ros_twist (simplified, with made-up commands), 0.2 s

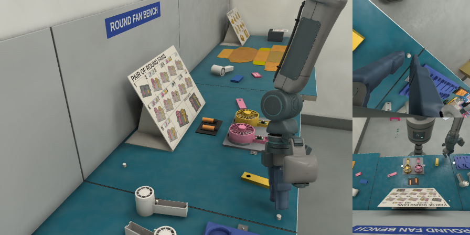R 382 354 43, -17 31 -93, -47 81 36, 17. Base. Camera 323 978 594, 43 -77 -46, -88 -47 -3

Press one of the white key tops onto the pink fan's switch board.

twist: {linear: {x: -0.001, y: 0.004, z: -0.002}, angular: {x: 0.00, y: 0.00, z: 0.00}}
gripper: {position: 0.017}
cmd_vel: {linear: {x: 0.000, y: 0.000}, angular: {z: 0.00}}
